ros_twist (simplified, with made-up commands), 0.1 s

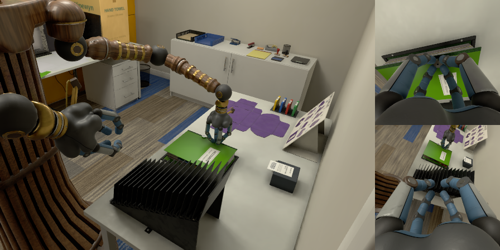R 533 -142 469, 14 78 -61, 86 -40 -31, 28, tips 0 -23 178, 24 1 179, 0 24 179, -23 0 179. L 705 529 82, 0 0 -100, 93 36 0, 19, tips 0 19 179, 18 -1 178, -2 -19 179, -20 2 179. Base. Camera 921 -642 896, -27 81 -53, 94 35 6

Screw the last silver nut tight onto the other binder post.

right_twist: {linear: {x: 0.000, y: 0.000, z: 0.000}, angular: {x: 0.00, y: 0.00, z: 0.00}}
right_gripper: {position: 0.028}
right_thumb: {thumb_x: 0.000, thumb_y: 0.000, thumb_z: 0.000}
right_index: {index_x: 0.000, index_y: 0.000, index_z: 0.000}
right_middle: {middle_x: 0.000, middle_y: 0.000, middle_z: 0.000}
right_ring: {ring_x: 0.000, ring_y: 0.000, ring_z: 0.000}
left_twist: {linear: {x: 0.000, y: 0.000, z: 0.000}, angular: {x: 0.00, y: 0.00, z: 0.00}}
left_gripper: {position: 0.020}
left_thumb: {thumb_x: 0.000, thumb_y: 0.022, thumb_z: 0.011}
left_index: {index_x: 0.030, index_y: -0.011, index_z: 0.010}
left_middle: {middle_x: -0.011, middle_y: -0.025, middle_z: 0.010}
left_ring: {ring_x: -0.027, ring_y: 0.005, ring_z: 0.011}
cmd_vel: {linear: {x: 0.000, y: 0.000}, angular: {z: 0.00}}
